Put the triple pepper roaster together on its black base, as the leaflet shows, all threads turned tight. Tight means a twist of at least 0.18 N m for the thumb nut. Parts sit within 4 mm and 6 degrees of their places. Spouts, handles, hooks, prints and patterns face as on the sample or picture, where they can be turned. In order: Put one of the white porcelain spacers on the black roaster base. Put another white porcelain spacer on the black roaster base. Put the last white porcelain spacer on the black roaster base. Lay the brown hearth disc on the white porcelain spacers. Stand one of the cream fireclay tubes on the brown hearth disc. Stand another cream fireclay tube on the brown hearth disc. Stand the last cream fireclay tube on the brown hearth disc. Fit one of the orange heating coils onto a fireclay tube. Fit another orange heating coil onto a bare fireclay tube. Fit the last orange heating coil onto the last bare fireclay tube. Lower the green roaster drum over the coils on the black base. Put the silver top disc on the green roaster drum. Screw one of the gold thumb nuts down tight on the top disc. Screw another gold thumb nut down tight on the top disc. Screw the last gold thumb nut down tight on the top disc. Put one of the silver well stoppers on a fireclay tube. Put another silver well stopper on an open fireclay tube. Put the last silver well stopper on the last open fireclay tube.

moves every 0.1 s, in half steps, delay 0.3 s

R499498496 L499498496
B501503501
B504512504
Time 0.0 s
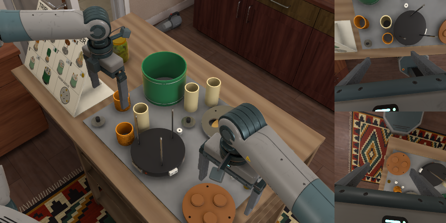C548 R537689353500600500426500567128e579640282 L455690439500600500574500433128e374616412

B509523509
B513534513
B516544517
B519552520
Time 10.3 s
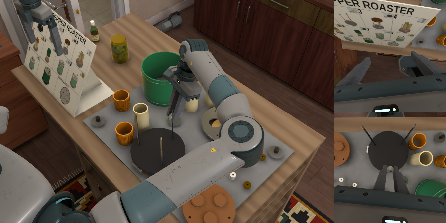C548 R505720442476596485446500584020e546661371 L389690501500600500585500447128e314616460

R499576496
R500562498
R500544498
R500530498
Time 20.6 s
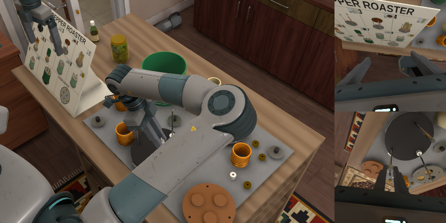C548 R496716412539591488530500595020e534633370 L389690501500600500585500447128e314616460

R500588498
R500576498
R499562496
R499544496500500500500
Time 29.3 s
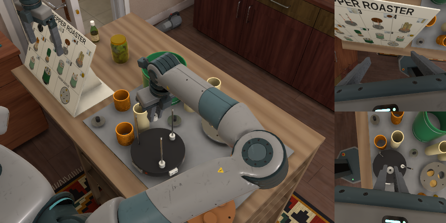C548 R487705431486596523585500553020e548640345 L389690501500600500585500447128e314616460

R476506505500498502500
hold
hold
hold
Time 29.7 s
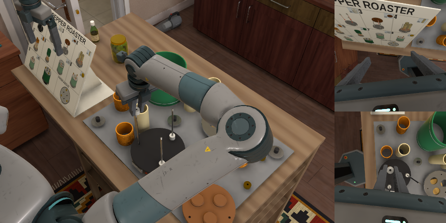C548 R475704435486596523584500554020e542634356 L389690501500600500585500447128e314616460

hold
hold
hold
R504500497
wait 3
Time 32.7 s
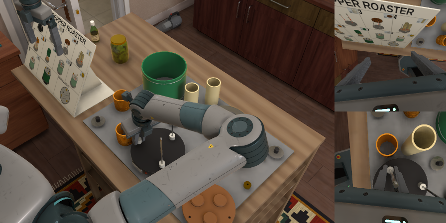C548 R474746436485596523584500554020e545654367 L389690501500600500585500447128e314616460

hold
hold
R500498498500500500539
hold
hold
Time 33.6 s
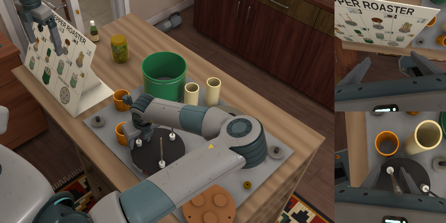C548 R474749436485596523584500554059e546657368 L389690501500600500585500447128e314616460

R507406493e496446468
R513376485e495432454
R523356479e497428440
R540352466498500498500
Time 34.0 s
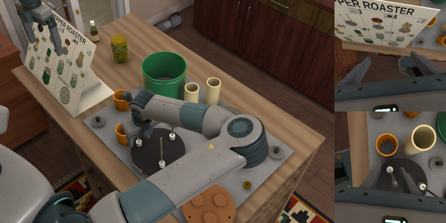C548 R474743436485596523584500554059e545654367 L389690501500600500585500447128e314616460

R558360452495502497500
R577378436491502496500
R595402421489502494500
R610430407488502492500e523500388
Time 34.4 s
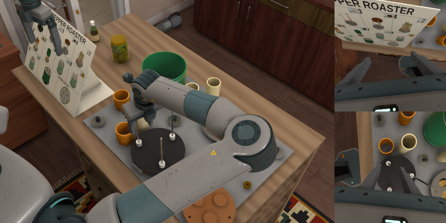C548 R478722433485596523584500554059e545642357 L389690501500600500585500447128e314616460

R623458399486504492500e525514385
R628484394484504491500e524528390
R630504393484504491500e523542396
R628524394484504491500e522554400
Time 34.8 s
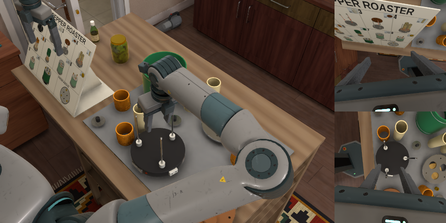C548 R495703419489598518585500553059e549639338 L389690501500600500585500447128e314616460

R627538398484504491500e519560407
R622560401484504491500e516566413
R613580409486504490500e513572420
R598604418488502492500e511576429
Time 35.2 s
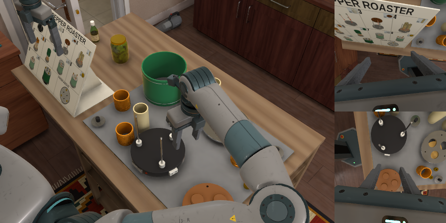C548 R517703401494599510586500551059e553645318 L389690501500600500585500447128e314616460

R582624431491502494500e507574442
R561636447e505568452
R540638464495500495500
R522622477497500496500
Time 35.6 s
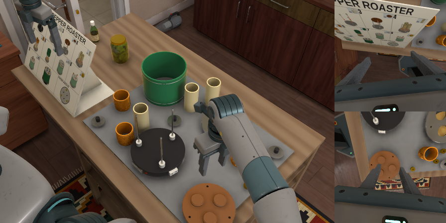C548 R536717386498600503587501550059e555657303 L389690501500600500585500447128e314616460

R510592488
R503556495
R500526498
hold
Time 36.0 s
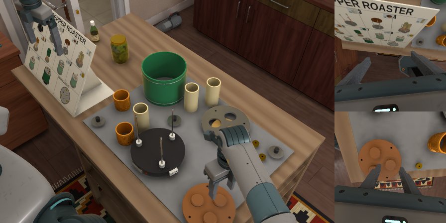C548 R543740380499600500587501549059e556668297 L389690501500600500585500447128e314616460

hold
hold
hold
hold
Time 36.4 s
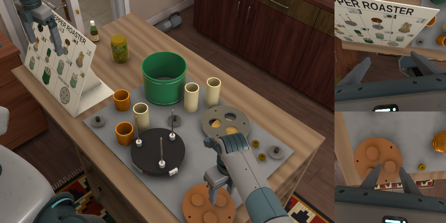C548 R544745380500600500587500549059e556671296 L389690501500600500585500447128e314616460

R496498499
R496498501
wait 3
R498506498
R498514498
R498526498
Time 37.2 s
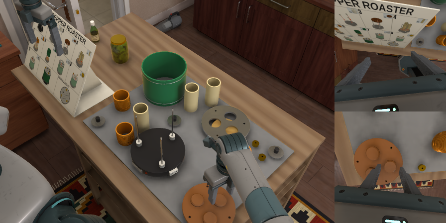C548 R543745380500600500587500549059e557671297 L389690501500600500585500447128e314616460

R500530498
R500528498
R498522498
R498512498
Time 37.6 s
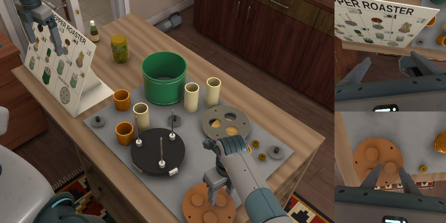C548 R543748380500600500587500549059e557671297 L389690501500600500585500447128e314616460

hold
hold
hold
R498500498500500500475
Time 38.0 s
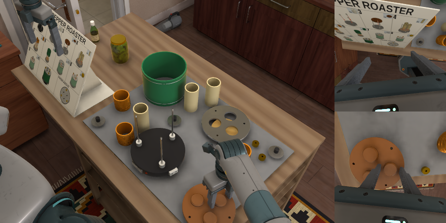C548 R543752380500600500587500549059e557673297 L389690501500600500585500447128e314616460

hold
hold
hold
R498492498
R498478498
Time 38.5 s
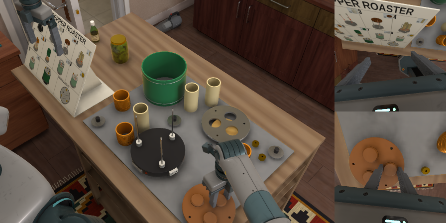C548 R543752380500600500587500549046e557673297 L389690501500600500585500447128e314616460

R498450500e498480502
R498414500e496470503
R494382503500502500500e495460507
R489362508500504500500e496454511
R483354516500506500500e496446523
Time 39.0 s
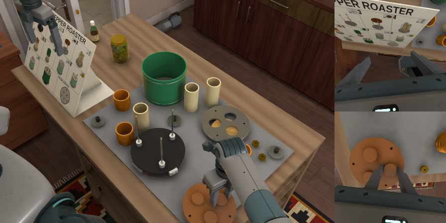C548 R544748380500600500587500549046e557672297 L390690501500600500585500447128e314616460

R476352523500510500500e495436538
R464358535500516500500e494426552
R453368550500522500500e491418569
R437386565500530500500e486412586
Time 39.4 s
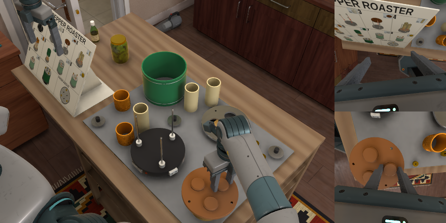C548 R542726382500600501588500547046e556665297 L389690501500600500585500447128e314616460

R424410580498540500500e483414601
R412438592500550500500e477418612
R404464602500556502500e472424621
R400484605500560502500e465432625
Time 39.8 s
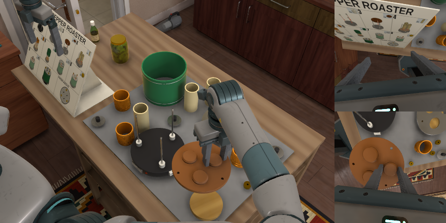C548 R535707389500600501593499536046e554652307 L389690501500600500585500447128e314616460

R400496607500560502500e460440630
R404504602500556502500e457450624
R412508594502546502500e456460612
R429512575502534502500e463476593
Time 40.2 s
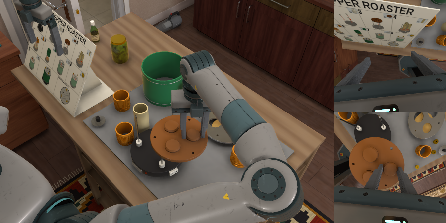C548 R518699409501600500600499500046e550638327 L389690501500600500585500447128e314616460

R453516550502522502500e476490564
R473514528e487500539
Re497504517
hold
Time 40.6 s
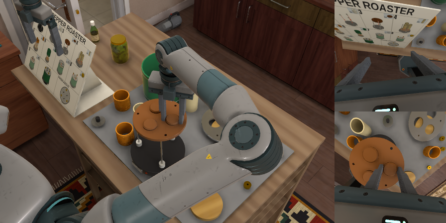C548 R504701424501600500596499474046e542630347 L389690501500600500585500447128e314616460

hold
hold
hold
hold
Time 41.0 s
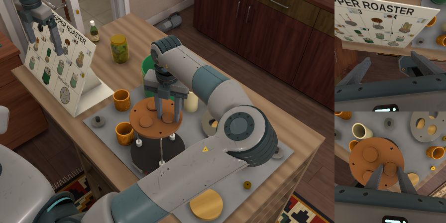C548 R502703427501600500596499471046e540629352 L389690501500600500585500447128e314616460

R499496496501500504500
hold
R501496496
hold
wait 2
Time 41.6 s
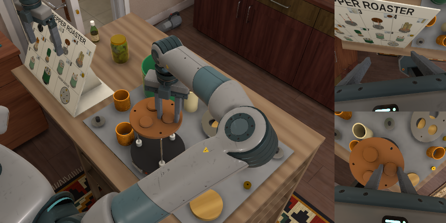C548 R502703427500600500596500471046e541630351 L389690501500600500585500447128e314616460

R498498498
R498500498500502500500
R497506496
R497512496
R497516496
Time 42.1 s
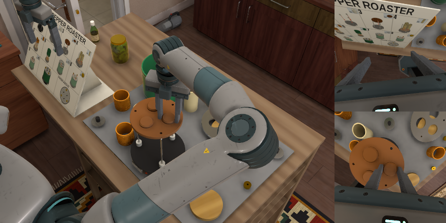C548 R502703427500600500596500471046e541630351 L389690501500600500585500447128e314616460

R499518496
R500516498
R500514498
hold
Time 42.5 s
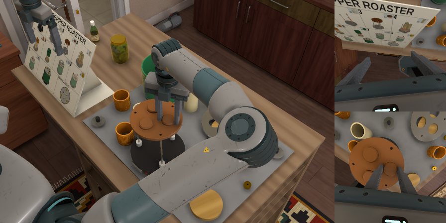C548 R502706427500600500595500470046e541631352 L389690501500600500585500447128e314616460

hold
hold
hold
hold
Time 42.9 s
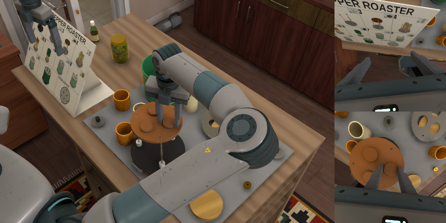C548 R502709427500600500595500470046e542632352 L389690501500600500585500447128e314616460

R498510498
R498528498
R499552496e507522513
R499570496
R499580496
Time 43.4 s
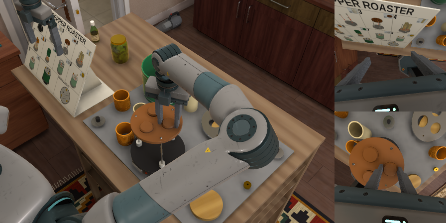C548 R502711427500600500595500470046e542632352 L389690501500600500585500447128e314616460

R498584498
R499584496
R498582498
R497570496e508536521
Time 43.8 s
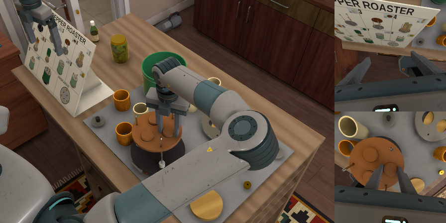C548 R502723427500600500595499470046e543637355 L389690501500600500585500447128e314616460

R499558496e505528517
R500538498
R500524498
R497510496
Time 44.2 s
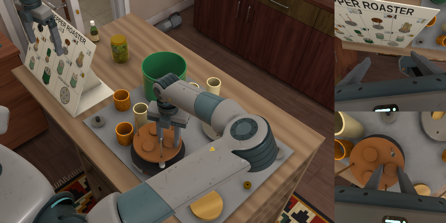C548 R502738427500600500595500470046e546644358 L389690501500600500585500447128e314616460

R497502496
hold
hold
R500500498500500498528
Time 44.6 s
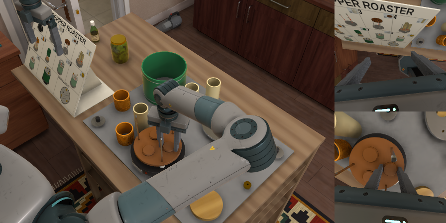C548 R502743427500600500595500470046e546647360 L389690501500600500585500447128e314616460

hold
hold
hold
R500498498
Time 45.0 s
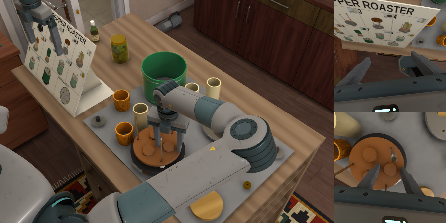C548 R502743427500600500595500470074e546647360 L389690501500600500585500447128e314616460

R500486498
R500466498
R496430501
R493398505
R485372517e474440493
